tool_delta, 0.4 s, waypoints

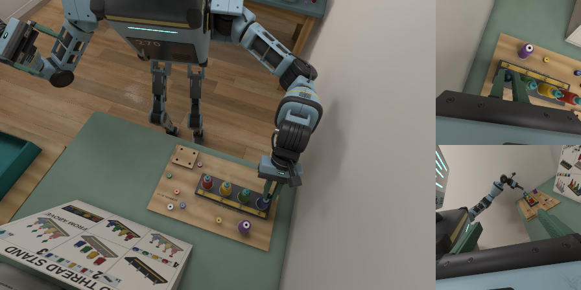R -458 464 522, 93 11 -34, -36 36 -86, 110. L 191 648 178, -10 87 -48, -98 0 21, 16. Base. Camera 778, 5 88 47, 100 -6 0

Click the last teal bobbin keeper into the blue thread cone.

R500500500 L496500506501501499484 B500500500
